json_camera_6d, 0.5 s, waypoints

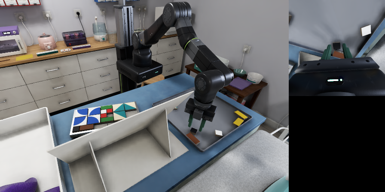R 223 131 678, -1 81 59, 85 32 -42, 37. Base. Camera 541, 1 -81 -58
{"arm": {"position": [0.223, 0.131, 0.678], "rotation": [0.529, -0.493, 0.691, 0.849, 0.317, -0.424], "gripper": 0.037}, "base": [0.000, 0.000, 0.000]}

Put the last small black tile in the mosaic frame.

{"arm": {"position": [0.223, 0.145, 0.687], "rotation": [0.529, -0.493, 0.691, 0.848, 0.317, -0.424], "gripper": 0.037}, "base": [0.000, 0.000, 0.000]}
